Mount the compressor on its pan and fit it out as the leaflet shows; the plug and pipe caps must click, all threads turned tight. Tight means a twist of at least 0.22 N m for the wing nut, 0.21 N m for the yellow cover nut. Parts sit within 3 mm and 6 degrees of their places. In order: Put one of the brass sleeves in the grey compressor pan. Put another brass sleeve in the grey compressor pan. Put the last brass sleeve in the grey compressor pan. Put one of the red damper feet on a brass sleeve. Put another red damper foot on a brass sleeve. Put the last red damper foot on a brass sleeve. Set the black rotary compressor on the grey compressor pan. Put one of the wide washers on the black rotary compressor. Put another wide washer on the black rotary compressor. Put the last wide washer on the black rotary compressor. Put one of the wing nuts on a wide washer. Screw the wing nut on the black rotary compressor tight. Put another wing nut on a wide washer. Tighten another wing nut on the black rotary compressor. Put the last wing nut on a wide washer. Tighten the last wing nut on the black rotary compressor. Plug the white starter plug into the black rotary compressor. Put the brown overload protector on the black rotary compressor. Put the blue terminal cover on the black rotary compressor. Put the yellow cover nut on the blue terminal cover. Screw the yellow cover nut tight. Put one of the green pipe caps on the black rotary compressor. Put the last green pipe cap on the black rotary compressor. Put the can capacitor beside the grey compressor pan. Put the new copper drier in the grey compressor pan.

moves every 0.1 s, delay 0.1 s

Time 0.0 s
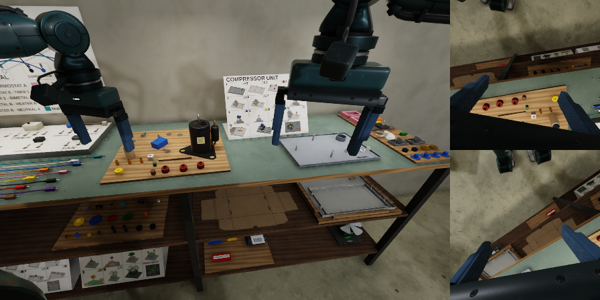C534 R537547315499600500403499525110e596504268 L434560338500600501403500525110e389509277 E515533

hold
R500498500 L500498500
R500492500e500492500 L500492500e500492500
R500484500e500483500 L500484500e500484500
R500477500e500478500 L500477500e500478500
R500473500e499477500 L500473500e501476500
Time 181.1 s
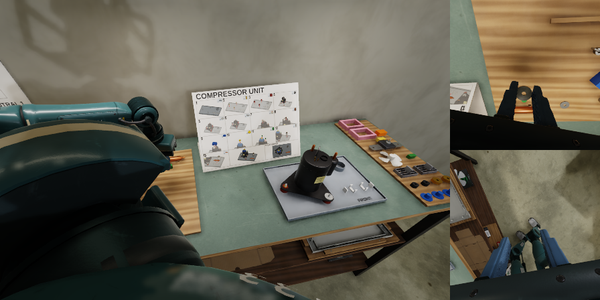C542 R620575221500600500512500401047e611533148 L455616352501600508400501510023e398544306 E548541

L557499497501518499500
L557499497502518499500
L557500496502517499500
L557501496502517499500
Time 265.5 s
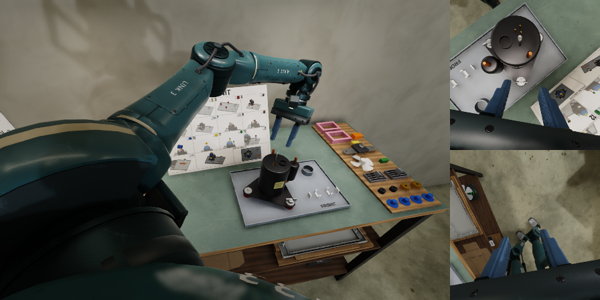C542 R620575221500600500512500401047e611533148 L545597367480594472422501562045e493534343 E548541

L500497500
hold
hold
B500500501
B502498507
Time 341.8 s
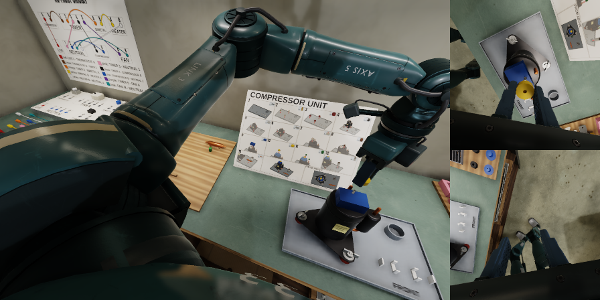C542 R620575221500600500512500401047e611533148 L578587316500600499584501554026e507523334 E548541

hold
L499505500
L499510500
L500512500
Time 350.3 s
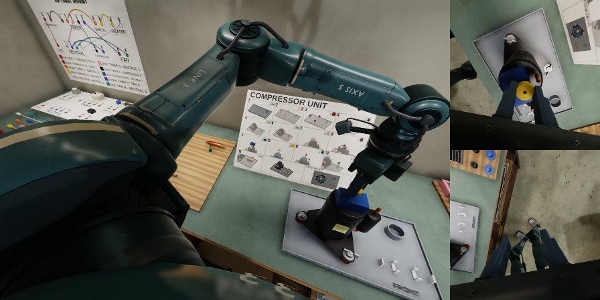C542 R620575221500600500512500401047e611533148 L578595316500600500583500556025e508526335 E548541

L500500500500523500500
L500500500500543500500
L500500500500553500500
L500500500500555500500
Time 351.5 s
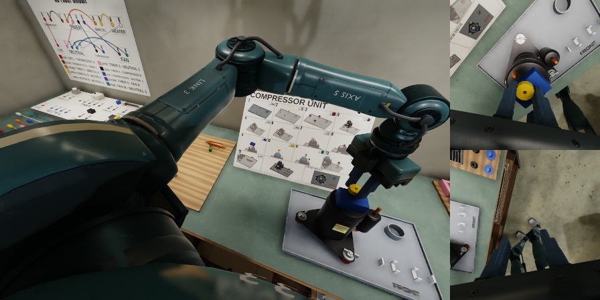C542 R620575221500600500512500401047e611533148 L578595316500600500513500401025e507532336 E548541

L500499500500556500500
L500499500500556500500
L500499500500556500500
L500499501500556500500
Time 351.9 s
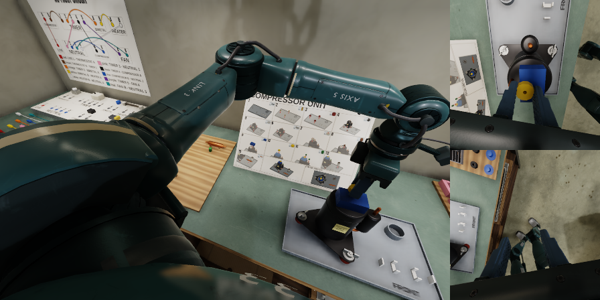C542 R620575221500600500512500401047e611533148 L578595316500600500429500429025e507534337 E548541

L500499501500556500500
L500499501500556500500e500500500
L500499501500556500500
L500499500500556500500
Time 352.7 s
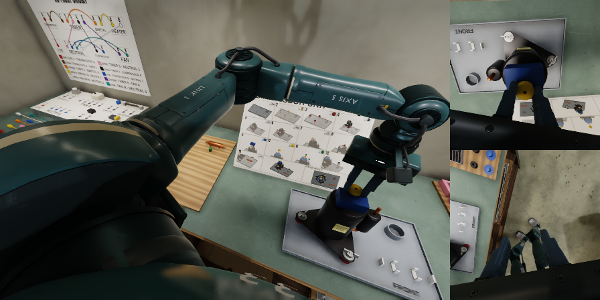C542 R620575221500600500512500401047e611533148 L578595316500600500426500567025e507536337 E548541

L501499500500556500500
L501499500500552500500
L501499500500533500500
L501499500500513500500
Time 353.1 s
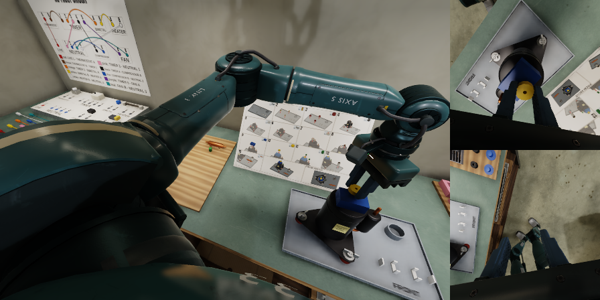C542 R620575221500600500512500401047e611533148 L578595316500600500495500600025e507538337 E548541

hold
hold
L501499500500500500510
hold
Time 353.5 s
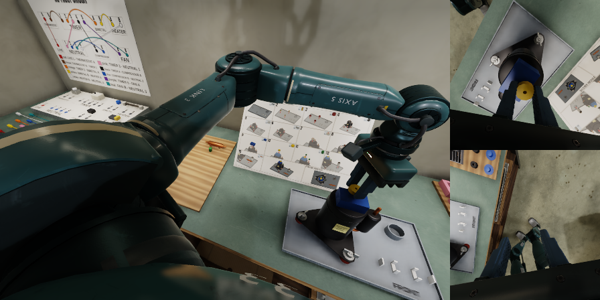C542 R620575221500600500512500401047e611533148 L578595316500600500497500600029e507538337 E548541

hold
hold
L499500500500496500500
L499500500500478500500e500497500
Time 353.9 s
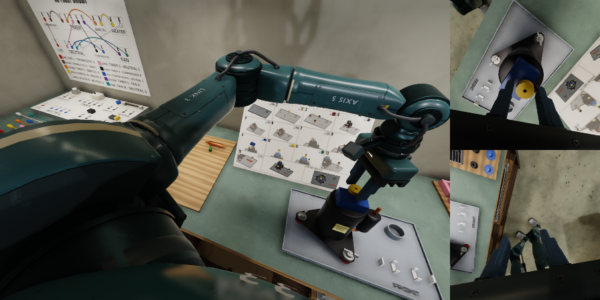C542 R620575221500600500512500401047e611533148 L578595316500600500495500600035e507538337 E548541

L500500500500458500500
L500500500500448500500
L500500500500446500500
L500500500500446500500e498494500
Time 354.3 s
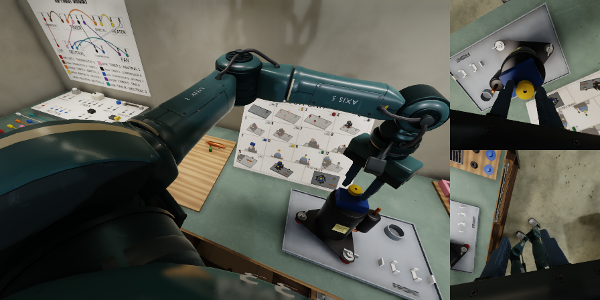C542 R620575221500600500512500401047e611533148 L578595316500600500434500575035e507537337 E548541

L500500500500446500500
L500500500500446500500
L500500500500445500500
L500500500500446500500
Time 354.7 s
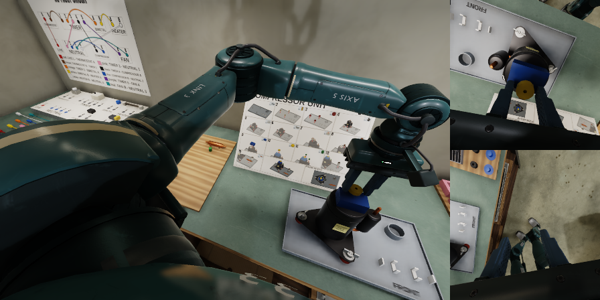C542 R620575221500600500512500401047e611533148 L578595316500600500400500506035e507535337 E548541

L500500500500446500500
L500500500500446500500
L500500500500446500500
L500500500500446500500e500493499
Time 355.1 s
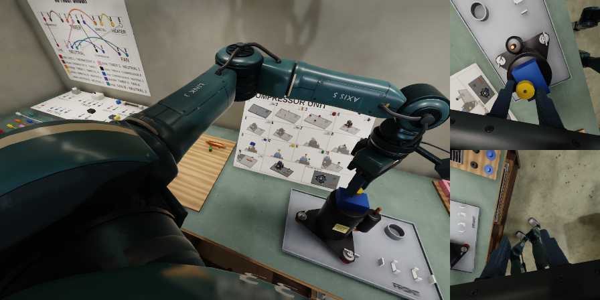C542 R620575221500600500512500401047e611533148 L578595316500600499425499434035e507534337 E548541

L500500500500446500500
L500500500500446500500
L500500499500446500500
L500500500500446500500
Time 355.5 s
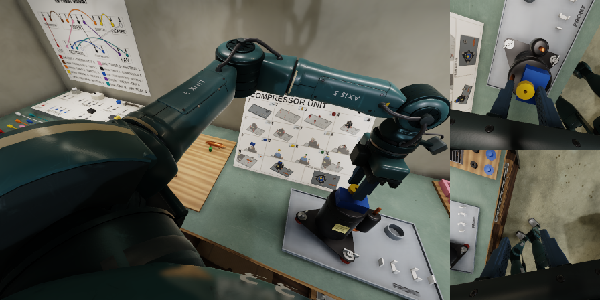C542 R620575221500600500512500401047e611533148 L578595316500600499494499400035e507532337 E548541

L500500500500446500500
L500500500500446500500
L500500500500445501500
L500500500500445501500e500492498
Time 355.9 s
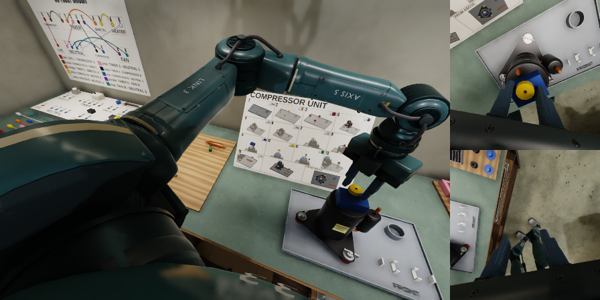C542 R620575221500600500512500401047e611533148 L578595316500600499559499419035e507531336 E548541

L500500500501446500500
L500500500501446500500
L499500500500446500500
L500500500500446500500
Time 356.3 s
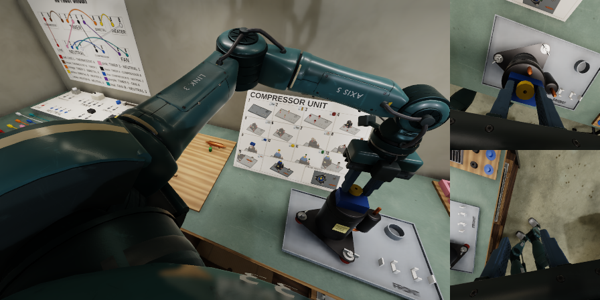C542 R620575221500600500512500401047e611533148 L578595316500600500600500494035e507528336 E548541

L500500500500446500500
L500500500500446500500
L500500500500449500500
L500500500500468500500
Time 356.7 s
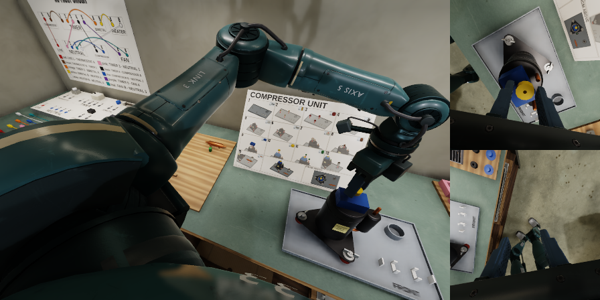C542 R620575221500600500512500401047e611533148 L578595316500600500576500565035e507526335 E548541

L500500500500488500500
hold
L500500500500500500465
hold
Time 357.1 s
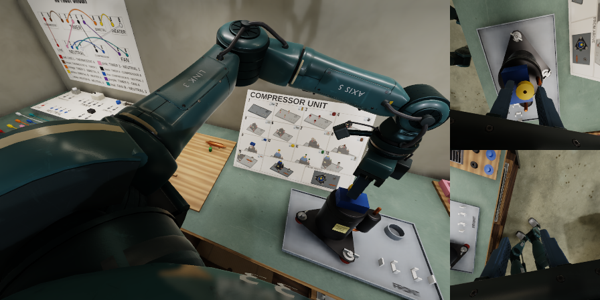C542 R620575221500600500512500401047e611533148 L578595316500600500568500573035e507526335 E548541

hold
hold
L500500500500504500500
L500500500500522500500
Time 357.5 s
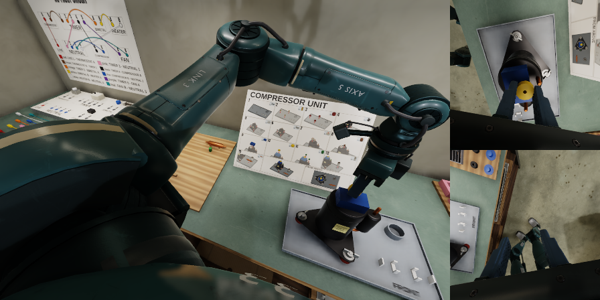C542 R620575221500600500512500401047e611533148 L578595316500600500569500573025e507526335 E548541

L500500500500542500500e500503501
L500500500500552500500
L500500500500553500500
L500500500500554500500
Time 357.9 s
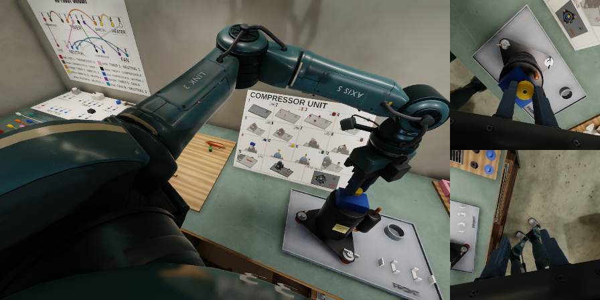C542 R620575221500600500512500401047e611533148 L578595316500600500598500522025e507527335 E548541

L500500500500554500500
L500500500500555500500
L500500500500554500500
L500500500500554500500
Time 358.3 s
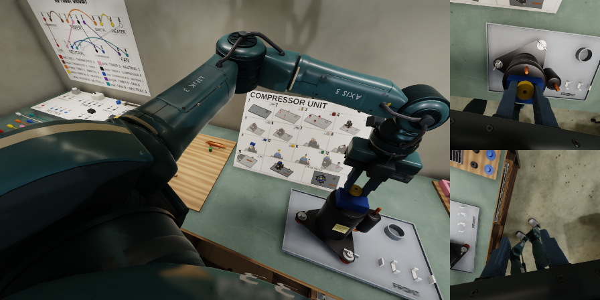C542 R620575221500600500512500401047e611533148 L578595316500600500584500446025e507530336 E548541

L500500500500554500500
L500499500500555500500e500500500
L500499500500554500500
L500499500500554500500
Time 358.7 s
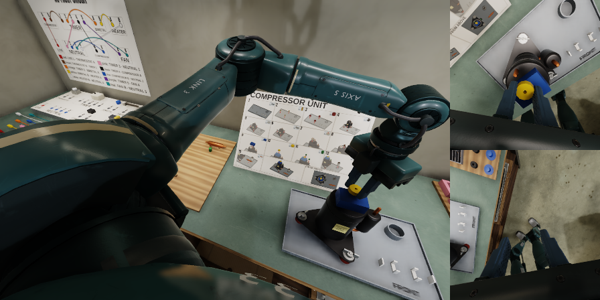C542 R620575221500600500512500401047e611533148 L578595316500600500513500401025e507531336 E548541

L500499500500555500500
L500499500500555500500
L500499500500554500500
L500499500500554500500
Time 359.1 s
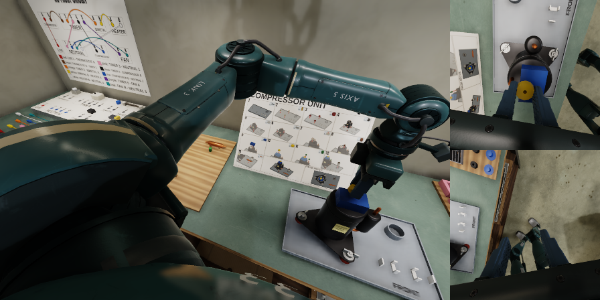C542 R620575221500600500512500401047e611533148 L578595316500600500446500416025e507533337 E548541

L500499500500554500500
L500499500500554500500
L500499500500554500500
L500499500500554500500
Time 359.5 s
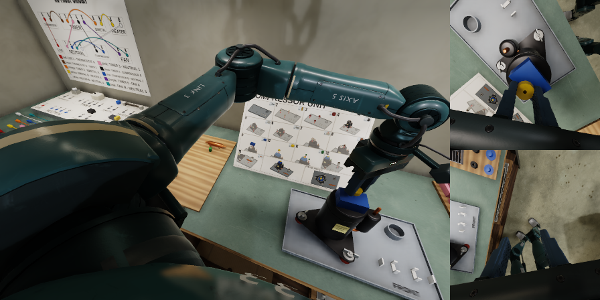C542 R620575221500600500512500401047e611533148 L578595316500600500401500488025e507536337 E548541

L500499500500554500500
L500499500500554500500e500500500
L500499500500554500500
L500499500500555500500
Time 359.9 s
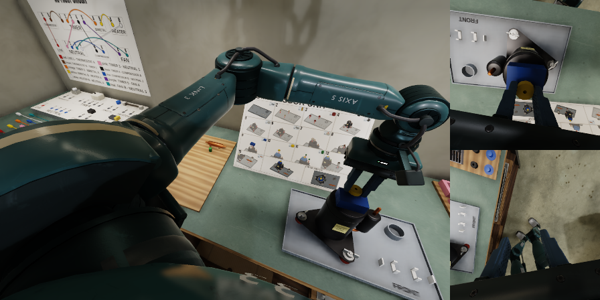C542 R620575221500600500512500401047e611534148 L578595316500600500415500553025e507537337 E548541

L500499500500555500500
L500499500500554500500
L500499500500550500500
L501499500500532500500
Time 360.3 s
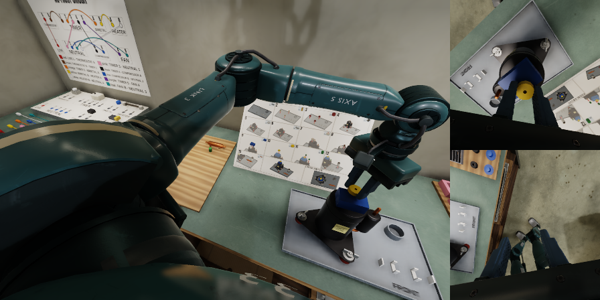C542 R620575221500600500512500401047e611533148 L578595316500600500477500597025e507538337 E548541

L501499500500513500500
hold
hold
L500499500500500500510
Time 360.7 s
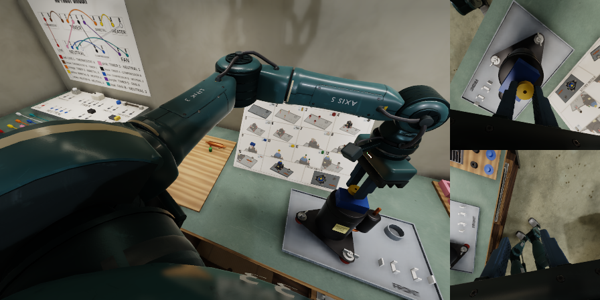C542 R620575221500600500512500401047e611533148 L578595316500600500497500600025e507538337 E548541

hold
hold
hold
L500500500500496500500
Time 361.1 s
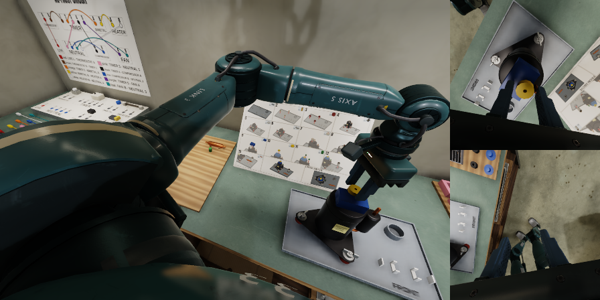C542 R620575221500600500512500401047e611534148 L578595316500600500498500600035e507538337 E548541

L500500500500478500500
L500500500500458500500e499496500
L500500500500448500500
L500500500500446500500
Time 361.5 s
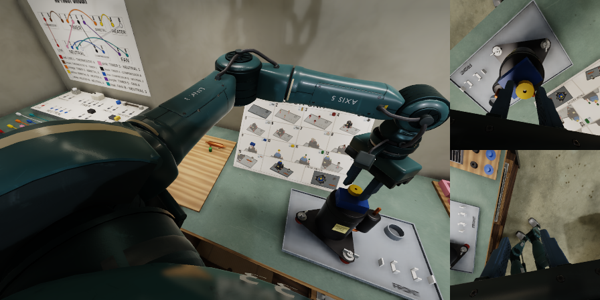C542 R620575221500600500512500401047e611533148 L578595316500600500459500591035e507537337 E548541

L500500500500446500500
L500500500500446500500
L500500500500446500500
L500500500500446500500e501495499
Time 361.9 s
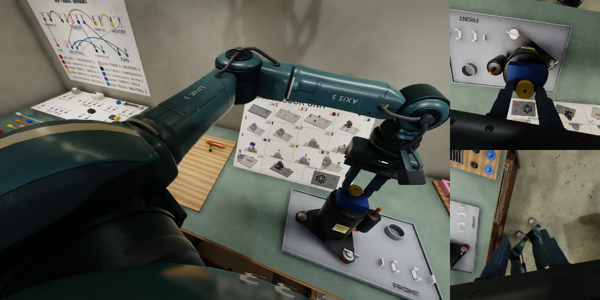C542 R620575221500600500512500401047e611533148 L578595316500600500406500535035e507536337 E548541

L500500500500446500500
L500500500500446500500
L500500500500446500500
L500500500500446500500
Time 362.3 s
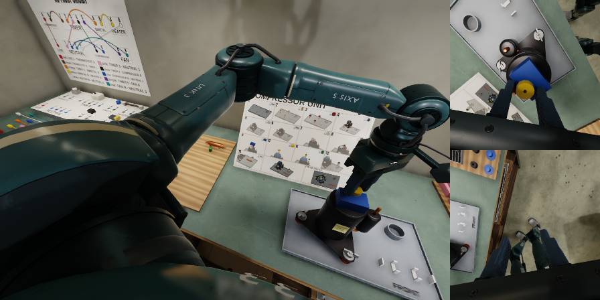C542 R620575221500600500512500401047e611533148 L578595316500600500413500450035e507535337 E548541

L500500500500446500500e500494499
L500500500500446500500
L500500500500446500500
L500500500500446500500
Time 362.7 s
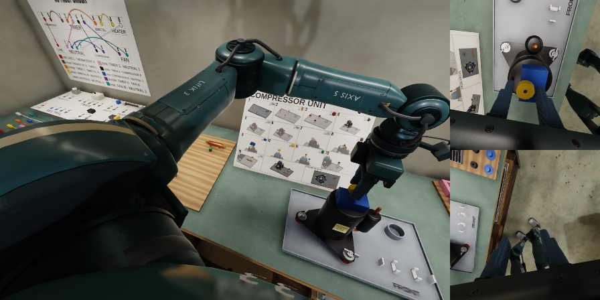C542 R620575221500600500512500401047e611533148 L578595316500600499474499403035e507533337 E548541

L500500500500446500500
L500500500500446500500
L500500500500446500500
L500500500500446500500e502493498
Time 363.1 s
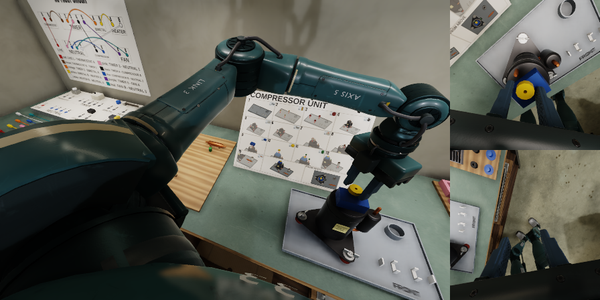C542 R620575221500600500512500401047e611533148 L578595316500600499541499409035e507532337 E548541

L500500500500446501500
L500500500500446501500
L500500500501445500500
L500500500501445500500
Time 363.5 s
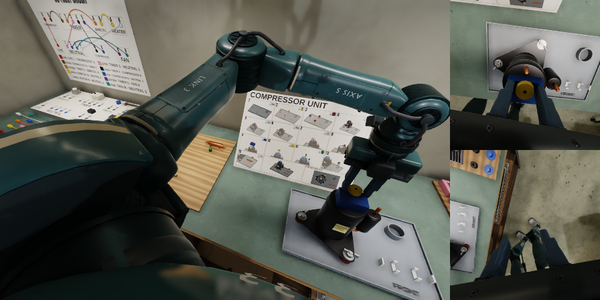C542 R620575221500600500512500401047e611533148 L578595316500600499593500465035e507530336 E548541

L499500500500446500500
L500500500500446500500
L500500500500446500500e502492497
L500500500500449500500
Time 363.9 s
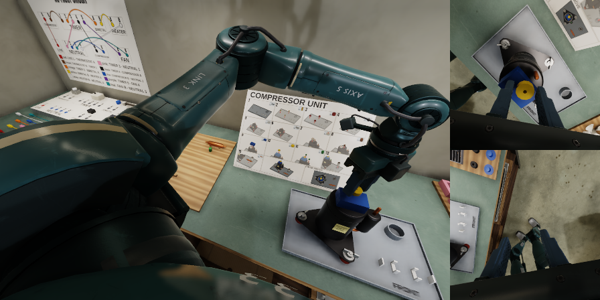C542 R620575221500600500512500401047e611533148 L578595316500600500591500541035e507528335 E548541

L500500500500468500500
L500500500500488500500
hold
L500500500500500500465
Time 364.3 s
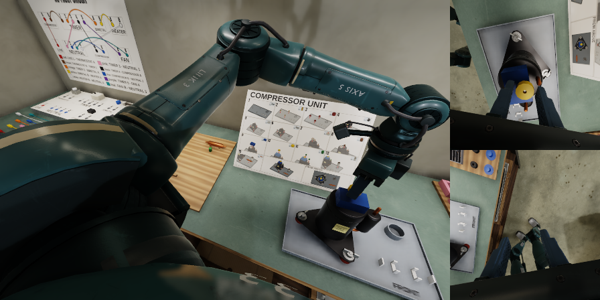C542 R620575221500600500512500401047e611533148 L578595316500600500569500573035e508525335 E548541

hold
hold
hold
L500500500500504500500
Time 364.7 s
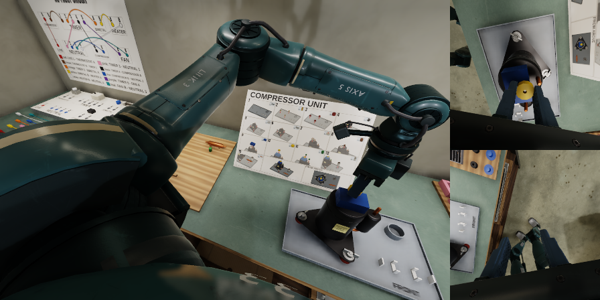C542 R620575221500600500512500401047e611533148 L578595316500600500569500573025e508525335 E548541

L500500500500522500500
L500500500500542500500
L500500500500552500500
L500500500500554500500
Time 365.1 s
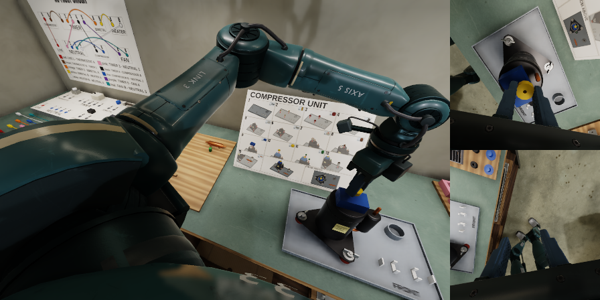C542 R620575221500600500512500401047e611533148 L578595316500600500592500540025e507527335 E548541

L500500500500554500500
L500500500500554500500
L500500500499554500500
L500500500499554500500
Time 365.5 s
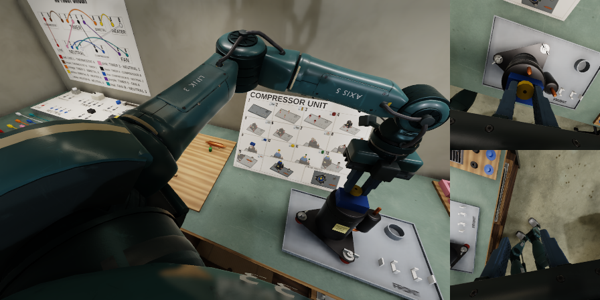C542 R620575221500600500512500401047e611533148 L578595316500600500589500455025e507530336 E548541

L500500500500554500500
L500499500500554500500e500501500
L500499500500554500500
L500499500500554500500
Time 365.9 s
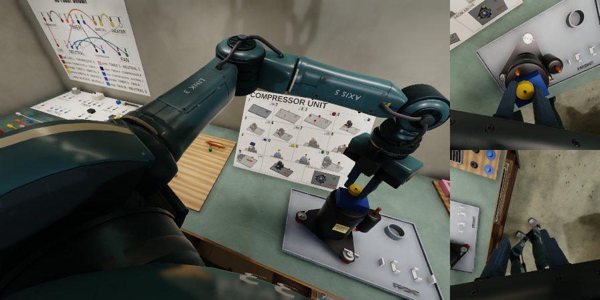C542 R620575221500600500512500401047e611533148 L578595316500600500541500409025e507531336 E548541

L500499500500554500500
L500499500500555500500
L500499500500555500500
L500499500500554500500
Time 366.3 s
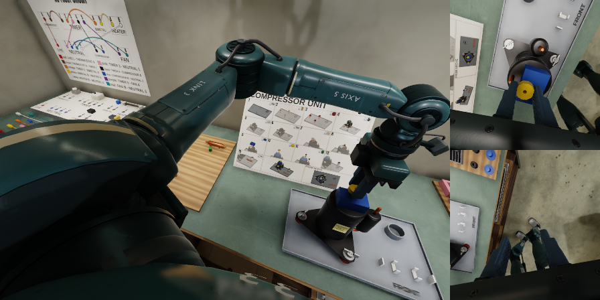C542 R620575221500600500512500401047e611533148 L578595316500600500455500411025e507533337 E548541

L500499500500554500500
L500499500500554500500
L500499500499554500500e500499500
L500499500499554500500
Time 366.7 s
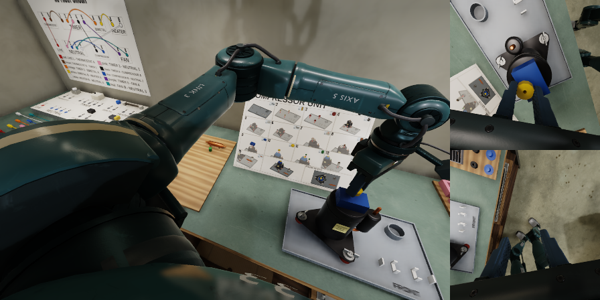C542 R620575221500600500512500401047e611533148 L578595316500600500409500460025e507535337 E548541

L500499500500554500500
L500499500500554500500
L500499500500554500500
L500499500500555500500
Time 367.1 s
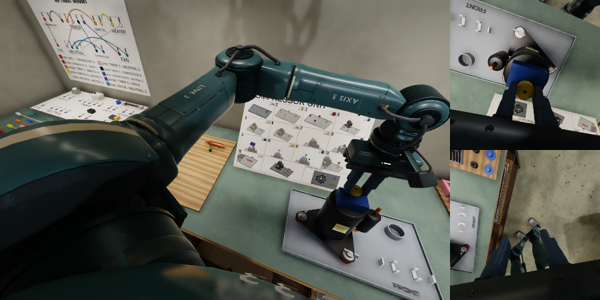C542 R620575221500600500512500401047e611533148 L578595316500600500407500536025e507535337 E548541

L500499500500555500500
L500499500500554500500
L500499500500554500500
L501499500500551500500
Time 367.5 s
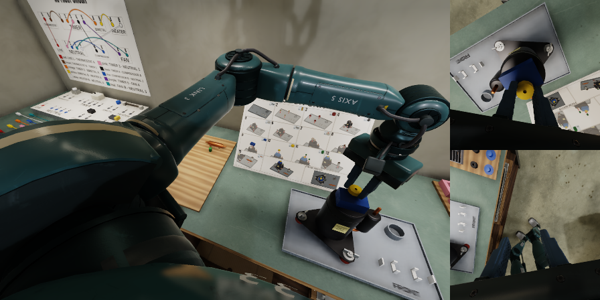C542 R620575221500600500512500401047e611533148 L578595316500600500469500595025e507537337 E548541

L501499500500533500500
hold
hold
hold
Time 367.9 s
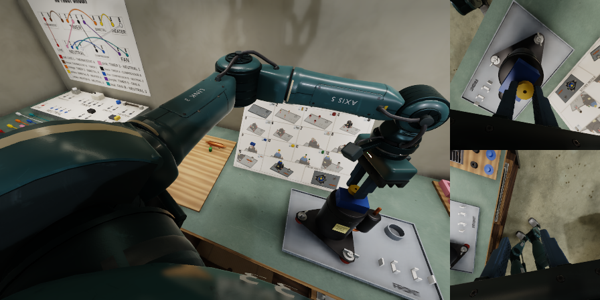C542 R620575221500600500512500401047e611533148 L578595316500600500497500600025e507538337 E548541

L500499500500500500510
hold
L500499500
hold
L500500500500488500500
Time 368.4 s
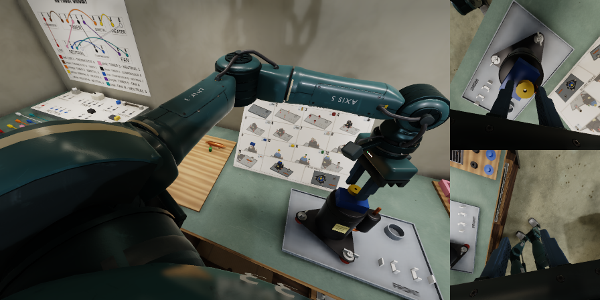C542 R620575221500600500512500401047e611533148 L578595316500600500498500600035e507538337 E548541

L500500500500467500500
L500500500500452500500e499496500
L500501500500447500500
L500500500500446500500
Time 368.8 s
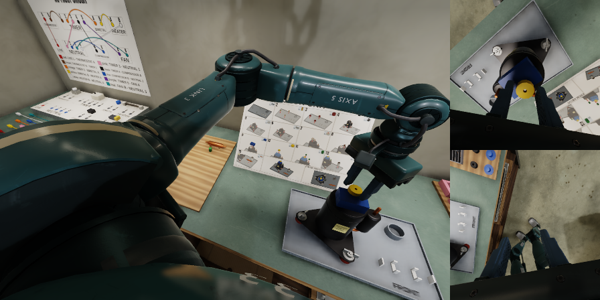C542 R620575221500600500512500401047e611533148 L578595316500600500450500587035e507537337 E548541

L500500500500446500500
L500500500500446500500
L500500500500446500500e501495499
L500500500500446500500
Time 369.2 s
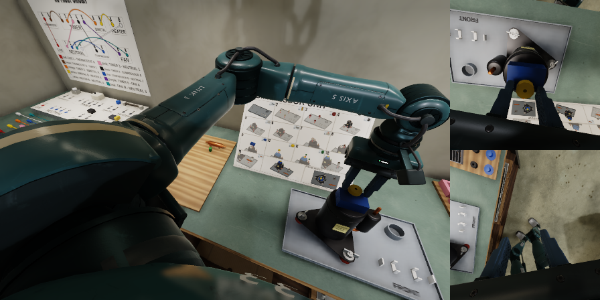C542 R620575221500600500512500401047e611533148 L578595316500600500403500526035e507536337 E548541

L500500500500446500500
L500500500500446500500
L500500500500446500500
L500500500500446500500
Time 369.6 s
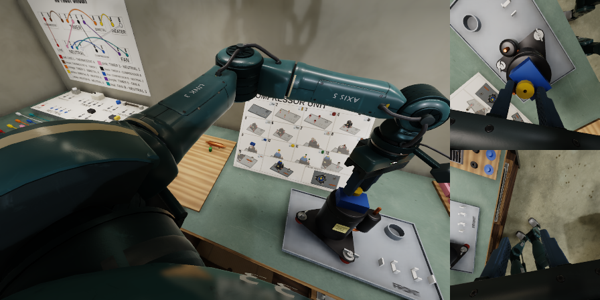C542 R620575221500600500512500401047e611533148 L578595316500600500409500459035e507535337 E548541

L500500500500445500500e500494499
L500500500500445500500
L500500500500446500500
L500500500500446500500
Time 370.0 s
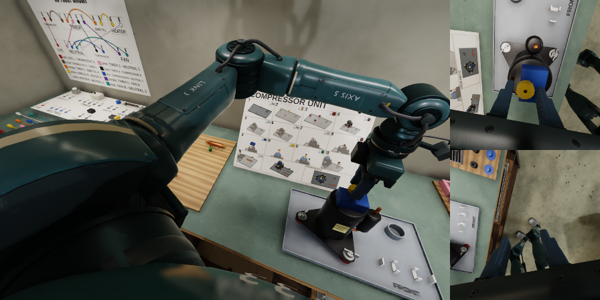C542 R620575221500600500512500401047e611533148 L578595316500600499475499403035e507533337 E548541

L500500500500446500500
L500500500500446500500
L500500500501446500500
L500500500501446500500e501492498
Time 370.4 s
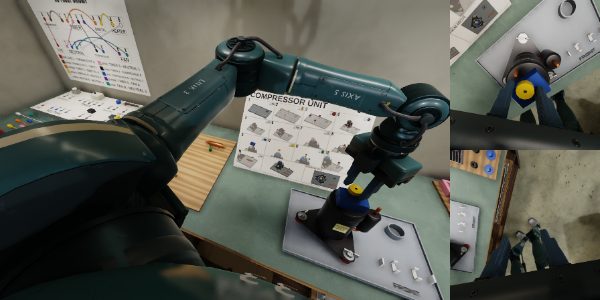C542 R620575221500600500512500401047e611533148 L578595316500600499550499414035e507531336 E548541

L500500499500446500500
L500500500500446500500
L499500500500446500500
L500500501500446500500
